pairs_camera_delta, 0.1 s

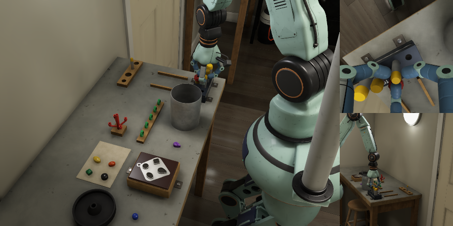R 126 -123 1160, 0 72 69, -98 14 -15, 20, tips 0 -18 132, 16 9 132, -15 8 132. Base. Camera 783, 1 -72 -69

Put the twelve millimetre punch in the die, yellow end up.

position x=+0 y=-1 z=-1 grip=+2 thumb thumb_x=+0 thumb_y=-1 thumb_z=+0 index index_x=+0 index_y=+0 index_z=+0 middle middle_x=-1 middle_y=+0 middle_z=+0
